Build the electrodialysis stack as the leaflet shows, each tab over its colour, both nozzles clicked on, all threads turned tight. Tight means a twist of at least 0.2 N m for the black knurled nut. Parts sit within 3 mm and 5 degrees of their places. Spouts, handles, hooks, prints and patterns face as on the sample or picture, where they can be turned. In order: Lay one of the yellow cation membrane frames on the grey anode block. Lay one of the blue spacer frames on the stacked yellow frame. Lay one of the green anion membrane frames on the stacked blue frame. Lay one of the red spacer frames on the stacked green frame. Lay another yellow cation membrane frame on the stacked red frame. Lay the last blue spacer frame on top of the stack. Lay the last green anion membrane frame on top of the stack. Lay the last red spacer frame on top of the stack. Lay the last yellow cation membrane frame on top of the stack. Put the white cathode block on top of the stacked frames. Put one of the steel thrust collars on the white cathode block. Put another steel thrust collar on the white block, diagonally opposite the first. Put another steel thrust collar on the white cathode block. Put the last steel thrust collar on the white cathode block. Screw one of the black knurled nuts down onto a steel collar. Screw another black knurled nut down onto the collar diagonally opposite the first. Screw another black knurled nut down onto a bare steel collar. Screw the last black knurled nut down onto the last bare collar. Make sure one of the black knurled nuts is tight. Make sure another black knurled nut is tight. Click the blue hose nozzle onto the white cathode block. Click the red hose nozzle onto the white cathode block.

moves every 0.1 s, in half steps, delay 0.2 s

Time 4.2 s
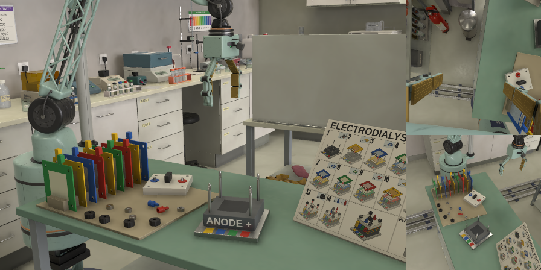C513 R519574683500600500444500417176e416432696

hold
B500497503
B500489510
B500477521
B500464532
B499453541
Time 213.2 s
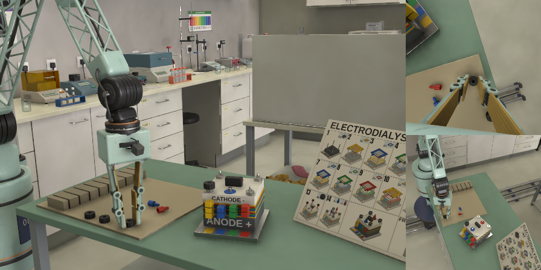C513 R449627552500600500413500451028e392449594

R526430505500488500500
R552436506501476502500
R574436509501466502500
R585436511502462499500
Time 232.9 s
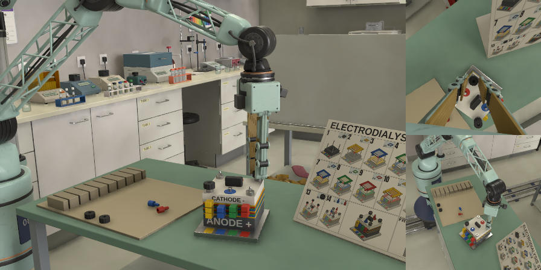C513 R538600565500600500525500403035e433477605

R500500500500418500500
R500500500500418500500
R500500500500420500500
R500500500500420500500
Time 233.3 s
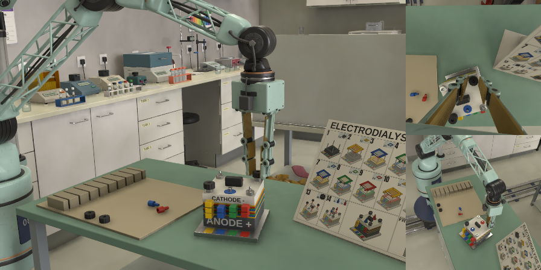C513 R538600565500600500579500438035e433477605

R500500500500420500500
R500500500500418500500
R500500500500418500500
R500500500500420500500
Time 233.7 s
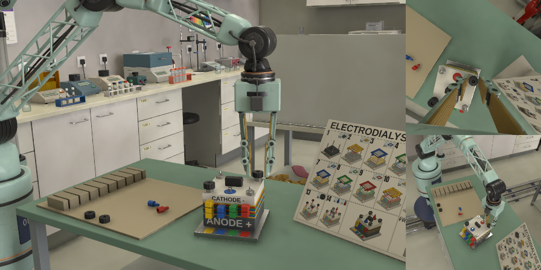C513 R538600565500600500599500485035e433478605

R500500500500420500500
R500500500500420500500
R500500500500418500500
R500500500500424500500
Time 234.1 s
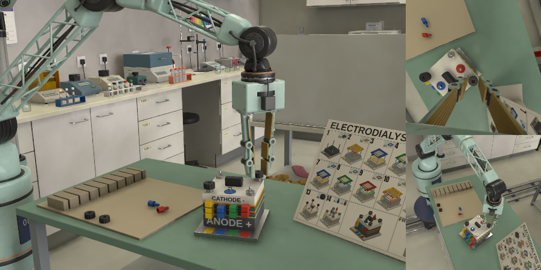C513 R538600565500600500588500548035e433478605

R500500500500452500500
R500500500500482500500
hold
hold
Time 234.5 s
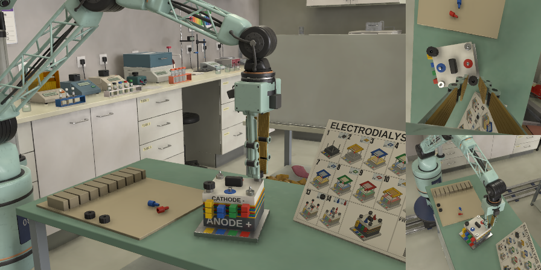C513 R538600565500600500554500584035e433478605

R500500500500506500489
R500500500500514500500
R500500500500540500500
R500500500500566500500
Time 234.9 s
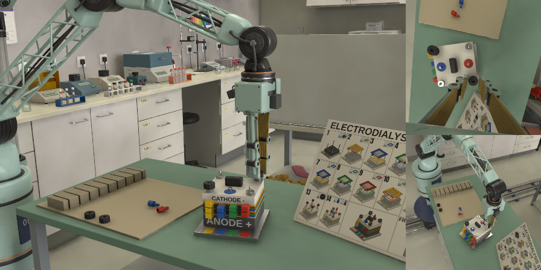C513 R538600565500600500553500585035e433478605

R500500500500580500500
R500500500500582500493
R500500500500580500504
R500500500500580500500
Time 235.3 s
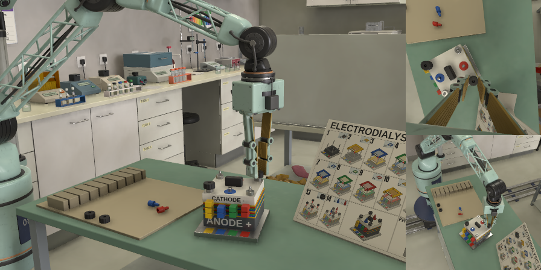C513 R538600565500600500583500556028e433478605

R500500500500580500500
R500500500500582500500
R500500500500582500500
R500500500500582500500
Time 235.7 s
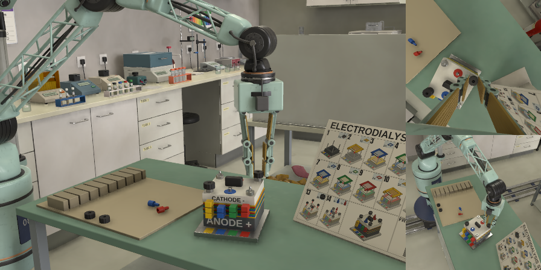C513 R538600565500600500600500502028e433478605

R500500500500580500500
R500500500500580500500
R500500500500582500500
R500500500500582500500
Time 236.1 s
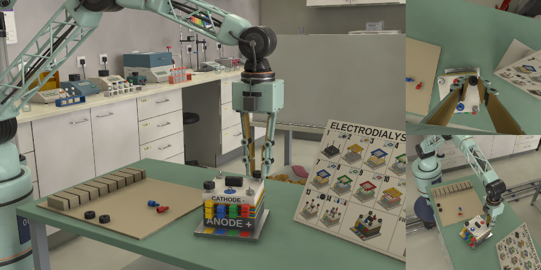C513 R538600565500600500584500446028e433478605

R500500500500580500500
R500500500500580500500
R500500500500582500500
R500500500500582500500
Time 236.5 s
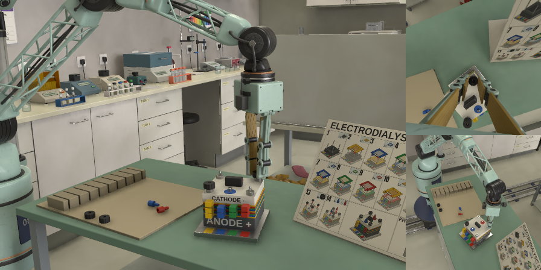C513 R538600565500600500547500412028e433477605

R500500500500580500500
R500500500500580500500
R500500500500582500500
R500500500500582500500
